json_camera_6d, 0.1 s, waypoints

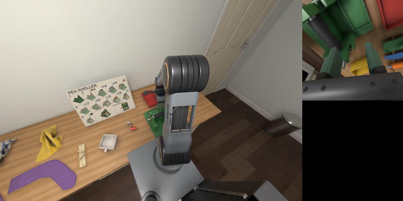R 61 13 745, 0 63 78, -16 -77 62, 48. Base. Camera 756, 0 -63 -78
{"arm": {"position": [0.061, 0.013, 0.745], "rotation": [-0.988, 0.122, -0.099, -0.157, -0.767, 0.623], "gripper": 0.048}, "base": [0.000, 0.000, 0.000]}

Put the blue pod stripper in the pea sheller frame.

{"arm": {"position": [0.068, -0.003, 0.771], "rotation": [-1.000, 0.001, -0.006, -0.005, -0.779, 0.627], "gripper": 0.048}, "base": [0.000, 0.000, 0.000]}
